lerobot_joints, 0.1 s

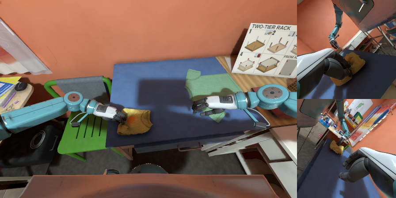R joints 60 81 -75 118 132 -37 -76, 382 -227 887, 8 33 -94, 21 92 34, 23, tips 15 28 125, 21 65 126, 4 66 125. L joints 52 57 -74 101 132 -48 -93, 373 136 809, -5 -45 -89, 11 88 -46, 0, tips 16 -42 123, 22 -56 126, 4 -56 125. Torso joints 271. Base. Head 0 55. Camera 154 0 1315, 57 0 -82, 0 -100 0
{"right_j1.pos": 59.9, "right_j2.pos": 81.2, "right_j3.pos": -75.1, "right_j4.pos": 118.3, "right_j5.pos": 131.6, "right_j6.pos": -37.0, "right_j7.pos": -75.5, "right_grip.pos": 24, "right_thumb_x.pos": 15.3, "right_thumb_y.pos": 27.9, "right_thumb_z.pos": 124.6, "right_index_x.pos": 21.0, "right_index_y.pos": 65.5, "right_index_z.pos": 125.5, "right_middle_x.pos": 3.9, "right_middle_y.pos": 65.5, "right_middle_z.pos": 125.5, "left_j1.pos": 51.6, "left_j2.pos": 57.4, "left_j3.pos": -73.7, "left_j4.pos": 100.9, "left_j5.pos": 132.2, "left_j6.pos": -48.2, "left_j7.pos": -93.1, "left_grip.pos": 0, "left_thumb_x.pos": 15.5, "left_thumb_y.pos": -42.5, "left_thumb_z.pos": 123.2, "left_index_x.pos": 21.9, "left_index_y.pos": -56.2, "left_index_z.pos": 126.0, "left_middle_x.pos": 4.5, "left_middle_y.pos": -55.8, "left_middle_z.pos": 125.2, "t1.pos": 271.2, "forward.pos": 0.0, "left.pos": 0.0, "turn_left.pos": 0.0, "pan.pos": -0.1, "tilt.pos": 54.9}

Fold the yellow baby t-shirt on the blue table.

{"right_j1.pos": 59.9, "right_j2.pos": 81.2, "right_j3.pos": -75.1, "right_j4.pos": 118.4, "right_j5.pos": 131.5, "right_j6.pos": -37.0, "right_j7.pos": -75.4, "right_grip.pos": 24, "right_thumb_x.pos": 15.5, "right_thumb_y.pos": 28.1, "right_thumb_z.pos": 124.8, "right_index_x.pos": 21.0, "right_index_y.pos": 65.7, "right_index_z.pos": 125.4, "right_middle_x.pos": 4.0, "right_middle_y.pos": 65.9, "right_middle_z.pos": 125.6, "left_j1.pos": 51.2, "left_j2.pos": 57.7, "left_j3.pos": -73.3, "left_j4.pos": 100.0, "left_j5.pos": 132.9, "left_j6.pos": -49.2, "left_j7.pos": -94.4, "left_grip.pos": 0, "left_thumb_x.pos": 19.6, "left_thumb_y.pos": -71.9, "left_thumb_z.pos": 107.8, "left_index_x.pos": 19.2, "left_index_y.pos": -32.3, "left_index_z.pos": 114.6, "left_middle_x.pos": 4.9, "left_middle_y.pos": -44.0, "left_middle_z.pos": 119.1, "t1.pos": 270.9, "forward.pos": 0.0, "left.pos": 0.0, "turn_left.pos": 0.0, "pan.pos": -0.1, "tilt.pos": 54.9}
